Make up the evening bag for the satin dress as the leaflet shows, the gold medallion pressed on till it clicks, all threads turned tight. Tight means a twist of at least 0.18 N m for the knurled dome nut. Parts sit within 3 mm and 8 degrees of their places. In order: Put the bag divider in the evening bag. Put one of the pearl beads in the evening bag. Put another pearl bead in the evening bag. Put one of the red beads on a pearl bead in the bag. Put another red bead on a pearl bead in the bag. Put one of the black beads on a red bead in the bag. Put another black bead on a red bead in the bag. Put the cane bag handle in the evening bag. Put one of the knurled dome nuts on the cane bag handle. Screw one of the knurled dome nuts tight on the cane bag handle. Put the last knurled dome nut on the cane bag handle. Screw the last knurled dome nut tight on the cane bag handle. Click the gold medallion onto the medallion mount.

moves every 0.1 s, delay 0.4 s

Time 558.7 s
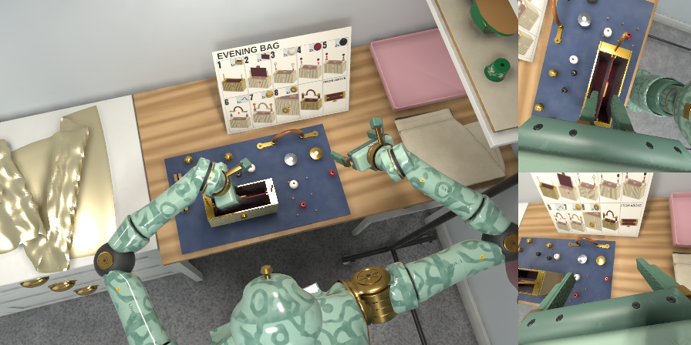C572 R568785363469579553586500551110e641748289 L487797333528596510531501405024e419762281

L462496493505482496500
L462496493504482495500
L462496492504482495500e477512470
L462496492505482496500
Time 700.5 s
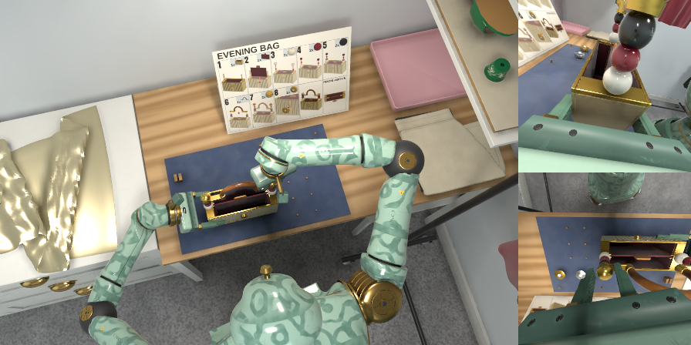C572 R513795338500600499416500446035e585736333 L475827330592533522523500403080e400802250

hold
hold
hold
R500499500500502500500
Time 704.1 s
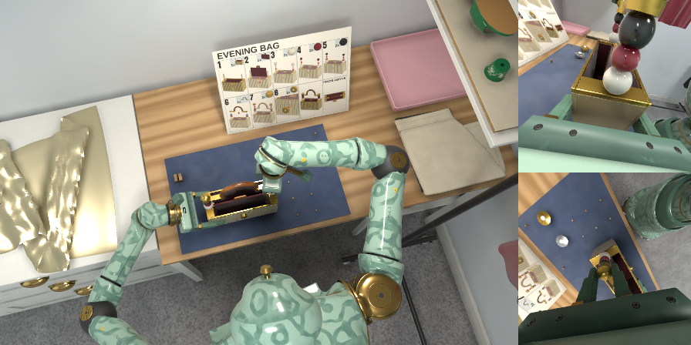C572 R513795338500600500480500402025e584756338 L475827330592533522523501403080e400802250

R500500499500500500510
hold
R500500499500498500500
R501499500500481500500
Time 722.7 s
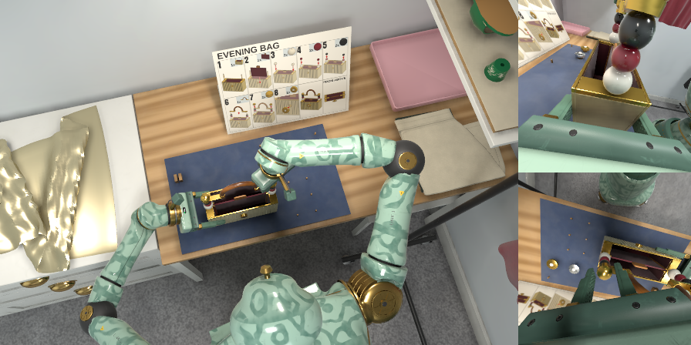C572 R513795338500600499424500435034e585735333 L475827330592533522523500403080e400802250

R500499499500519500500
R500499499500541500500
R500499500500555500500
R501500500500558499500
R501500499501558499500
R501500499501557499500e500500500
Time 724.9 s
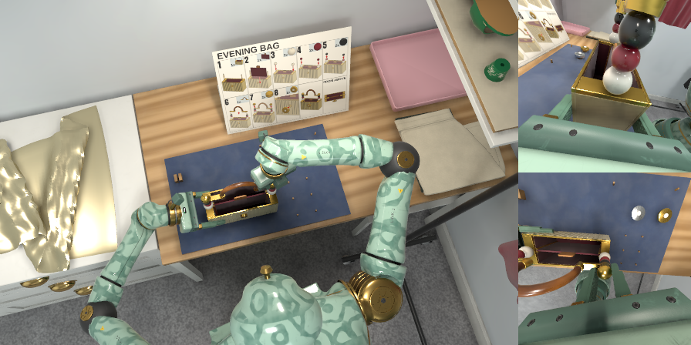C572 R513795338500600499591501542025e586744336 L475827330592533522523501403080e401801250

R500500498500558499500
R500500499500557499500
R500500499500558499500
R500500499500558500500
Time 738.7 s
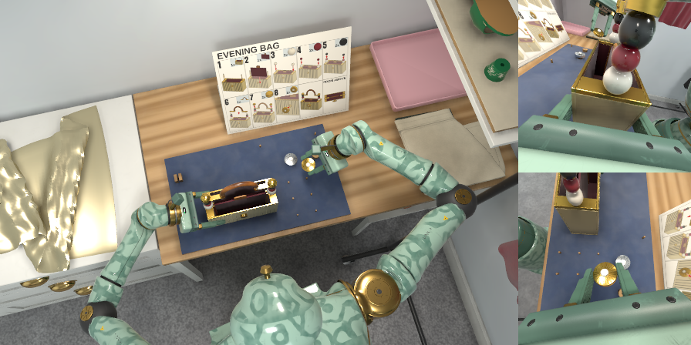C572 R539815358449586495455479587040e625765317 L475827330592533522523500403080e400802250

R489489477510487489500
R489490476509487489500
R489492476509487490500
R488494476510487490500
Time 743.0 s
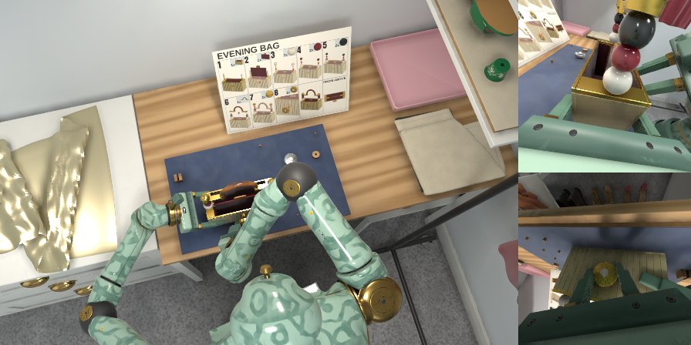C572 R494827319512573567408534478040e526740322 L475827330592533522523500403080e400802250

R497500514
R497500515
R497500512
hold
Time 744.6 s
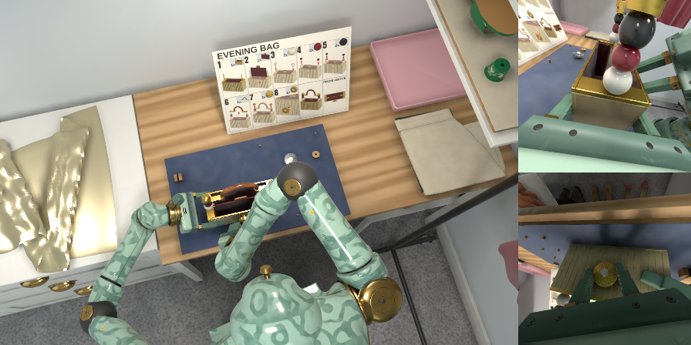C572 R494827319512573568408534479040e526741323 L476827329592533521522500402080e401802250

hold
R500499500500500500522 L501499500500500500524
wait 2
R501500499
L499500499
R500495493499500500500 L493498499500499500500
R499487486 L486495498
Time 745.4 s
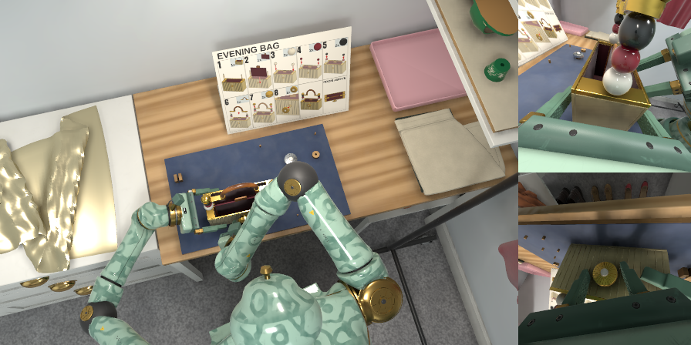C572 R494826319512573568408534479062e526740323 L476827329592533521522500402104e401802250

R502475481 L475490495
R507465482 L468485493
R513458486 L465477492
R517458491e522471499 L468469492
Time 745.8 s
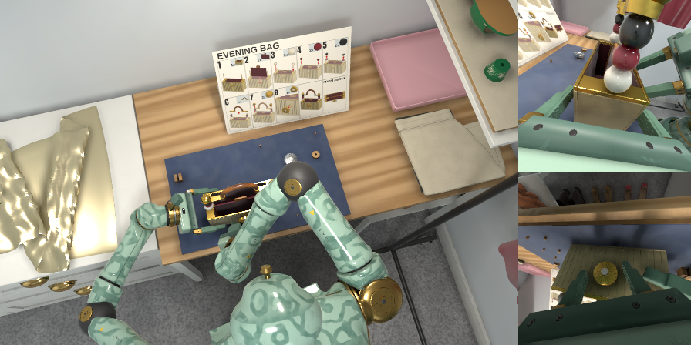C572 R494825318512573567408534479062e526740322 L474827329592533522523500403104e400801250

R515465495 L474464493
R511476497500500499500 L481463495
R506487498 L487470497
L491478498
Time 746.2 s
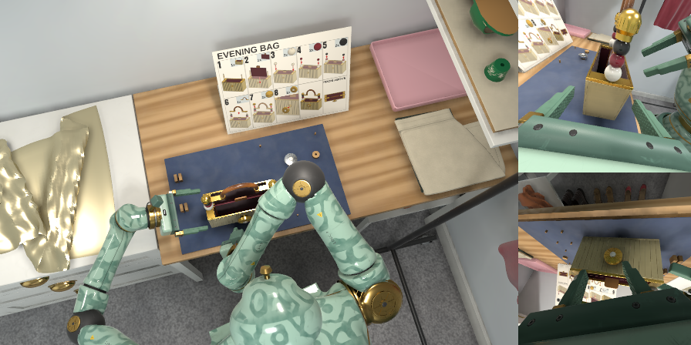C572 R497811311511573567408534479062e528730319 L461820326592533522523500403104e395797245

R501499500 L495488499
hold
hold
hold
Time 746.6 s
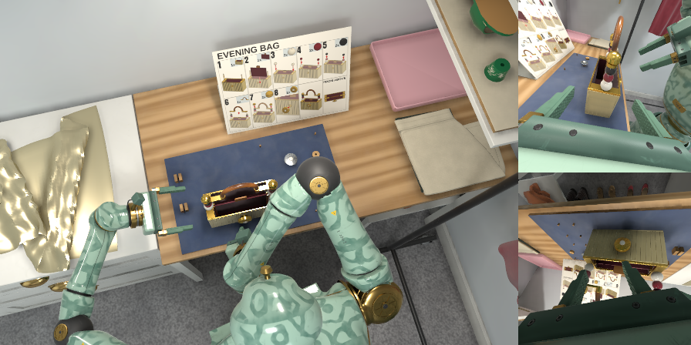C572 R501802310512573567409534478062e535723319 L453806324592533522523500403104e390790242

hold
hold
hold
hold
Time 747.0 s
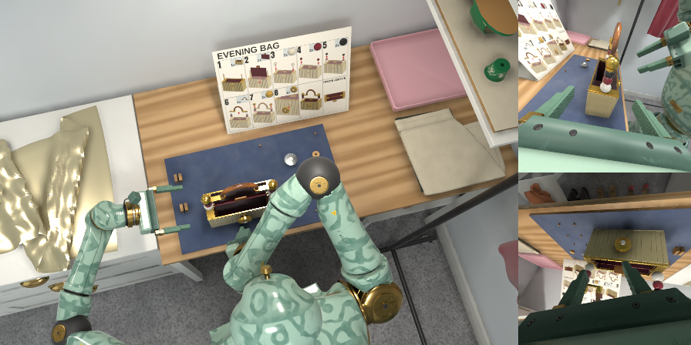C572 R501802310512573567409534479062e535723319 L452804324592533522523500403104e389789241

hold
L500499499
hold
hold
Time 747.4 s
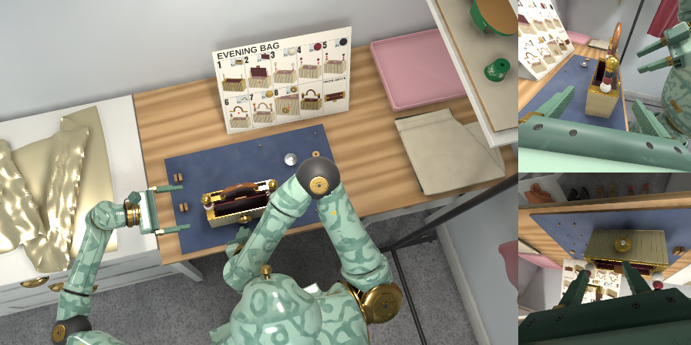C572 R501802310512573567409534479062e535723319 L452804324592533522523500403104e390789241

hold
hold
hold
hold
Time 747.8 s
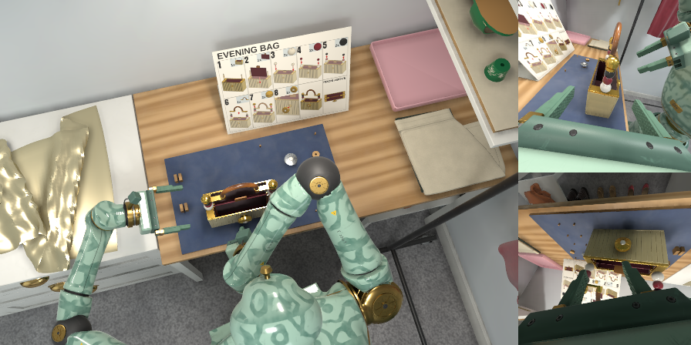C572 R501802310512573567409534479062e535723319 L452804324592533522523500403104e390789241

done
